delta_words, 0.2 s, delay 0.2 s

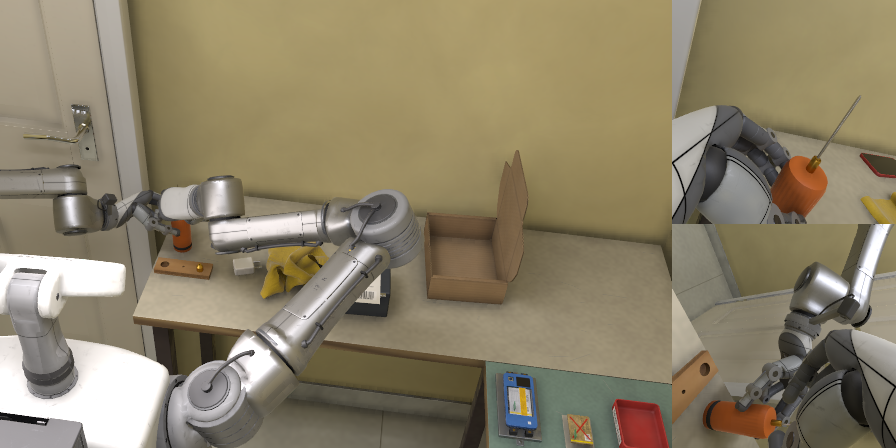R -248 1092 1270, 7 75 65, -100 1 9, 17, tips 16 28 122, 18 74 124, 7 47 80, -11 44 71. L -284 1171 1341, 86 50 -7, -9 1 -100, 34, tips 15 -26 134, 26 -76 135, 7 -76 135, -11 -47 60. Base. Camera 1241, 4 65 76, 100 -6 0

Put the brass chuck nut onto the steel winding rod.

R right 16 down 9 near 8 tipnear 15 ccw 2 tipleft 1 open 1t500500500i499500500m500500500r501500500 L down 9 tipleft 1 close 14t505458482i497523493m499521492r500500500 B500500500
